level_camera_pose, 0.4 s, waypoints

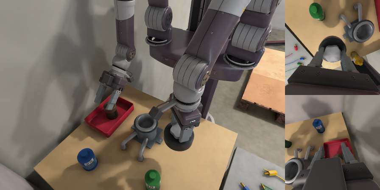R -182 498 457, -44 67 -59, -81 -1 59, 56. L 91 456 297, -1 100 0, -27 -1 96, 53. Base. Camera 625, -4 71 70, 100 5 0
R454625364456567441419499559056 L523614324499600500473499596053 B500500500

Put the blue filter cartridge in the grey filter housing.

R449621336460562433414500551056 L523614324499600500473499596044
